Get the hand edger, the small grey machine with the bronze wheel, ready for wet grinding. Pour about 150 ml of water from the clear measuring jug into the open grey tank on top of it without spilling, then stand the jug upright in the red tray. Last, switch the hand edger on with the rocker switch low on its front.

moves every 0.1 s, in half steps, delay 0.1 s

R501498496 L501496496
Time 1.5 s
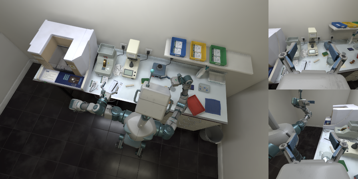C567 R575755375401508489489505599096e638821347 L473740363536507593593502464096e395785334

B497502502
B488509506
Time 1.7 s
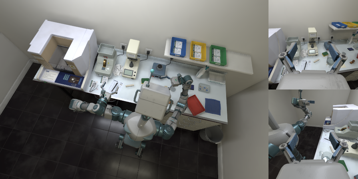C567 R575755375401508489489505599096e638821347 L473740363535507593593502465096e394785333

L499498494 B476517511
B465524515
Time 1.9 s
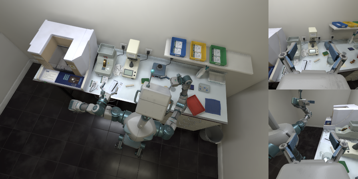C567 R571756373401507487487505599096e632821345 L470740359534508594594503466096e389785328

B457530519
B452533521
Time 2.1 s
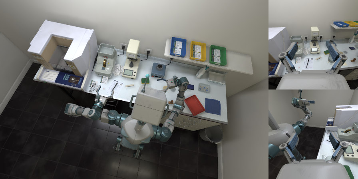C567 R559755366402507484484504599096e622821341 L458739349531507595595502469096e379786318

B451534522
B453531521
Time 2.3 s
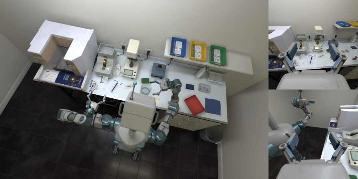C567 R543755359402508481481505598096e609821337 L442740339528507596596502472096e368786306

B458527519
R514498498 B467521515
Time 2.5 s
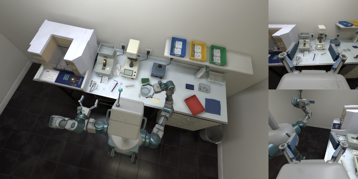C567 R531755353403509478478505598096e599821332 L430740330525507597597501475096e358785292

B478514510
B490506505
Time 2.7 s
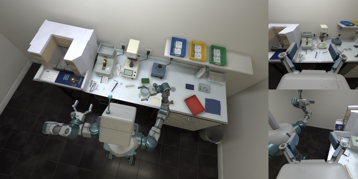C567 R525754348403509476477505597096e594821329 L425740324524506597597501476096e353784284

hold
hold
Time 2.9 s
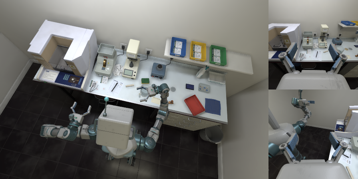C567 R526755348403508476477505597096e593822328 L426740323523507597597502477096e353783281

hold
hold
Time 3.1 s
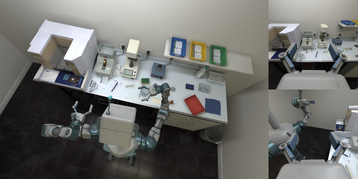C567 R528755349403507476477505597096e594821328 L428740324523507597597502477096e353784282

hold
hold
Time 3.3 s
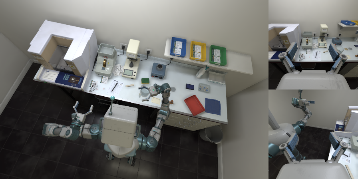C567 R527755349403508476477505597096e593821329 L427740324523507597597502477096e353785284

hold
hold
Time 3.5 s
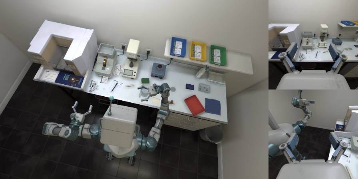C567 R526755349403508476477505597096e592821329 L426740324523507597597502476096e353785285

hold
R510512498500504498500
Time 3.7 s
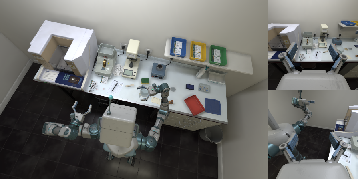C567 R526755349403508476476505597096e592821329 L426740324523507597597502476096e353785285

R514528502499510494492
R520546509500518490500
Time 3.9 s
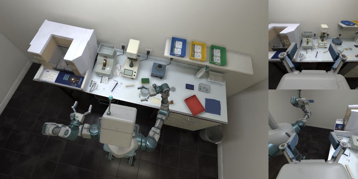C567 R527758350403510480480506598095e595823327 L426740324523507597597502476096e353785285

R524562512500522488485
R529574513497526484500
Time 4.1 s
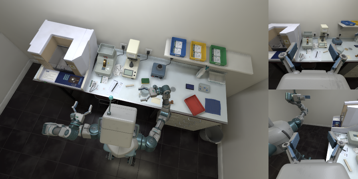C567 R529765351402514488489506599081e599827323 L426740324523507597597502476096e353785285

R531580515497528482492
R533584517499528482500
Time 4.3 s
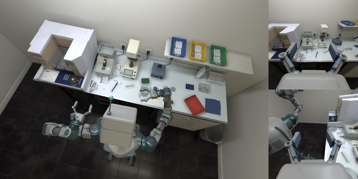C567 R533774353402521498500508600074e604830317 L426740324523507597597502476096e353785285

R534586519499530482493
R532584519499530482500e531532444
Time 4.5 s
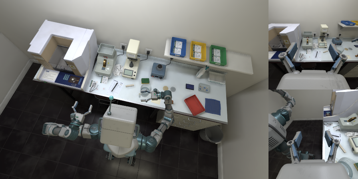C567 R536784356404527509512508599067e608834310 L426740324523507597597502476096e353785285

R531584517499530480492e525530445
R533584517499530480500
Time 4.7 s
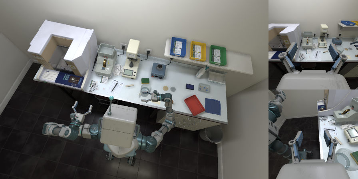C567 R539794358408534520523507597060e611838304 L426740324523507597597502476096e353785285

R533584517499530482492
R533584517497530482500
